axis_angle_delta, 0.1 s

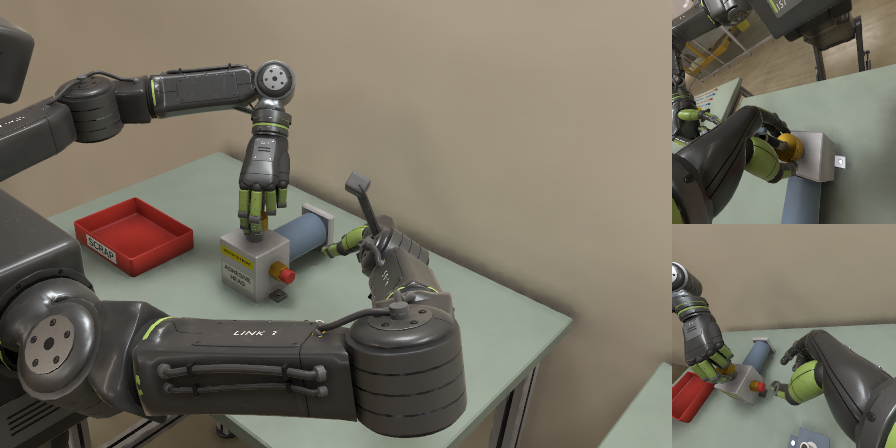R 493 -162 169, -1 82 -57, 100 1 0, 17, tips 15 24 124, 15 69 125, 6 44 74, -10 40 66, -21 39 60. L 499 23 132, 1 0 -100, 82 58 1, 39, tips 14 -19 125, 24 -74 126, 6 -72 126, -10 -40 66, -22 -39 59. Base. Camera -223 -738 755, 66 54 -51, 65 -76 5

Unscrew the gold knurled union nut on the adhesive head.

right position: 0.0 0.0 0.0; gripper: 1.7; thumb: 0.0 0.0 -0.1; index: 0.0 0.0 0.0; middle: 0.0 0.0 0.0; ring: 0.0 0.0 0.0; little: 0.0 0.0 0.0
left position: 0.1 0.1 0.0; rotation: 0.01 0.01 1.00 10.9; gripper: 2.1; thumb: 0.5 -3.7 -1.3; index: -0.2 1.9 -0.5; middle: 0.0 1.5 -0.7; ring: 0.0 0.0 -0.3; little: 0.1 0.0 -0.3
base: 0.0 0.0 0.0
